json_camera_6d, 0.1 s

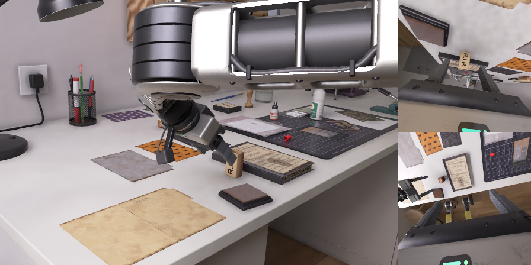R 198 -235 886, -5 96 29, 70 -17 69, 110. L 35 41 822, 49 53 69, -70 -23 68, 68. Camera 343, 5 -96 -29
{"right": {"position": [0.198, -0.235, 0.886], "rotation": [-0.714, -0.235, 0.660, 0.699, -0.174, 0.694], "gripper": 0.110}, "left": {"position": [0.035, 0.041, 0.822], "rotation": [-0.519, 0.816, -0.255, -0.700, -0.234, 0.675], "gripper": 0.068}}

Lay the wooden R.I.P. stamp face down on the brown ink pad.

{"right": {"position": [0.198, -0.235, 0.887], "rotation": [-0.714, -0.235, 0.660, 0.699, -0.173, 0.694], "gripper": 0.110}, "left": {"position": [0.047, 0.046, 0.839], "rotation": [-0.523, 0.814, -0.251, -0.693, -0.235, 0.681], "gripper": 0.068}}
